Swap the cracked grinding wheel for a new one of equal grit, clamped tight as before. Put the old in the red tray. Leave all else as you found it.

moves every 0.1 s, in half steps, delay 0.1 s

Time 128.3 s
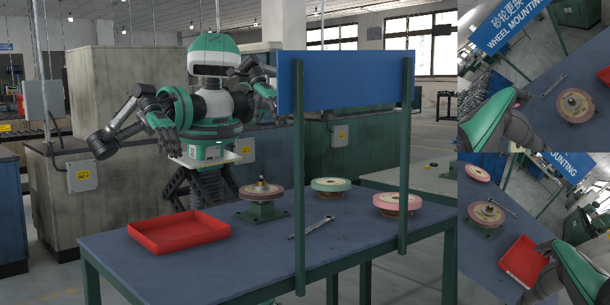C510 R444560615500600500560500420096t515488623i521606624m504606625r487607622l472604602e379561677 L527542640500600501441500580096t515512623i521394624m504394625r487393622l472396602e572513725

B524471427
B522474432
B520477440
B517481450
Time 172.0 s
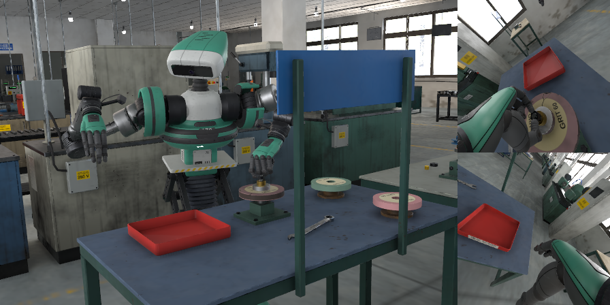C510 R396560609500600500532500405096t515488623i521606624m504606625r487607622l472604602e351561689 L524586618500600501567499574007t516469607i518439608m507456564r490459557l478459552e583509701

L493500505500444500500r499499499e436410490
L494500507501446497500e451442491
L493502505501446497500e481484490
L495502504501446497500e504514488
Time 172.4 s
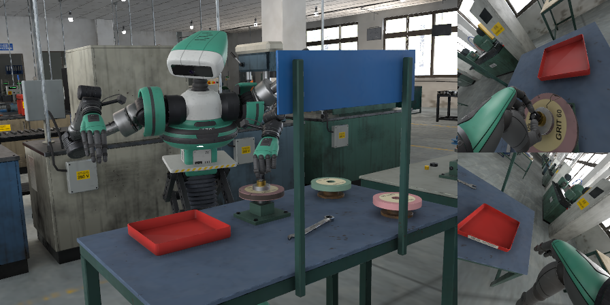C510 R396560608500600500532500405096t515488623i521606624m504606625r487607622l472604602e351561689 L524586618500600501531499595007t516468606i518439609m507455562r490458556l478458551e573493701

L497502503501430497500e512538476
L500502504501406497500e503550458
L500502504499390498500
L498502505499386498500
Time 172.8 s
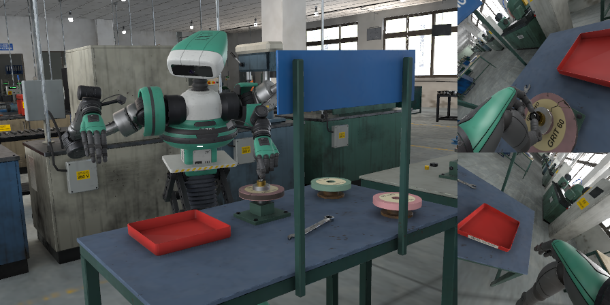C510 R396560609500600500532500405096t515488623i521606624m504606625r487607622l472604602e350561689 L524586618500600501478499597007t517468606i518438609m507455562r490457556l478458551e574499696

L498504505501388497500
L498504505501388497500e422508431
L498504505501386497500
L496504506503386497500e432526445
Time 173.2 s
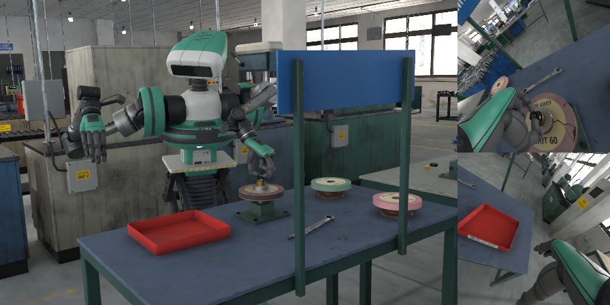C510 R396560608500600500532500405096t515488623i521606624m504606625r487607622l472604602e350561689 L523586619500600500413500549007t518468606i518438608m507455562r490457556l478458551e561501682

L498504505504388499500
L497504503502388499500
L497504503502402499500t499496498i502509495e457526472
L497504503502424499500
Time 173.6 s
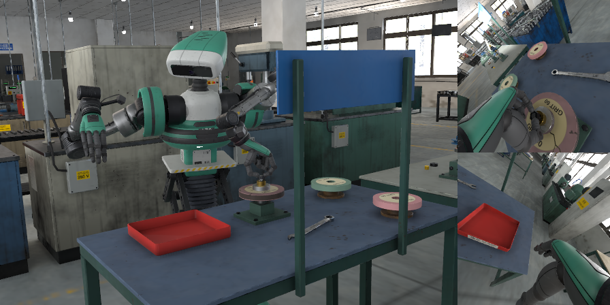C510 R396560608500600500532500405096t515488623i521606624m504606625r487607622l472604602e351561689 L523586619501600500405501468007t519468606i518438608m507455562r490457556l478458551e549508672

L497502503501454497500
L499502503502482499500
L499502503500496500500
hold
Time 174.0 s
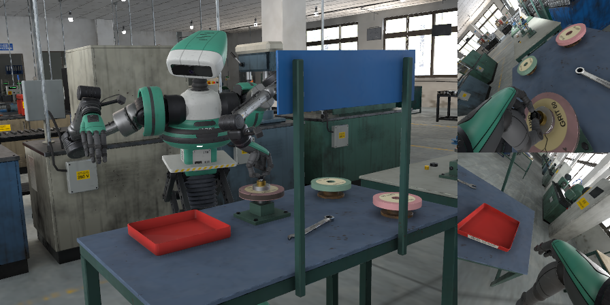C510 R396560608500600500532500405096t515488623i521606624m504606625r487607622l472604602e350561689 L523586619501600501424502435007t519468606i518438608m507455562r490457556l478458551e545511669

hold
L500500500500500500500
hold
hold
